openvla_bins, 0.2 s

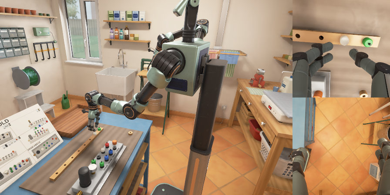R 53 -277 1428, -31 69 65, 16 -64 76, 126, tips 0 -75 146, 12 74 147, -12 74 147. L -358 207 1160, -7 91 41, 25 -38 89, 30, tips 0 24 145, 12 -23 147, -12 -23 146. Base. Camera 745, 3 -92 -39

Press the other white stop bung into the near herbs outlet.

128 128 128 128 128 128 255 128 128 128 128 128 128 128 128 128 124 129 138 125 132 123 60 128 128 128 128 128 128 128 128 128 128 128 128
